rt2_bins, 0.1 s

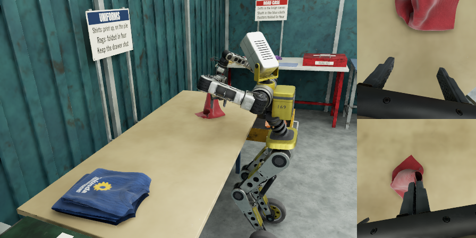R 446 -273 1083, 45 5 -89, 28 -96 8, 2. L 360 -89 956, 18 -25 -95, -82 -58 0, 80. Base. Camera -182 1711 1620, 40 -84 -37, -91 -41 -5

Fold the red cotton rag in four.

0 133 124 124 130 129 120 255 128 128 128 128 128 128 70 128 128 128
